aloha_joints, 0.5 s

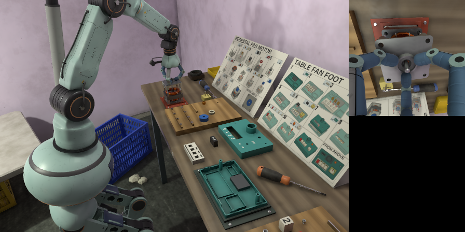R joints -31 20 98 1 51 -29, 408 280 117, -1 11 -99, 52 85 9, 28, tips 0 -23 132, 20 9 133, -18 9 132. Torso joints 190. Base. Camera 107 -934 633, 20 84 -50, 95 -29 -9
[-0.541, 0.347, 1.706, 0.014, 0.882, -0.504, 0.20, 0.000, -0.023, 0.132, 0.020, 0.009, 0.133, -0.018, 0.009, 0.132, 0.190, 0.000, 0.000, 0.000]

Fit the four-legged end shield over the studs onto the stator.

[-0.538, 0.362, 1.719, 0.015, 0.854, -0.508, 0.09, 0.000, -0.010, 0.123, 0.006, -0.003, 0.121, -0.006, 0.001, 0.123, 0.190, 0.000, 0.000, 0.000]
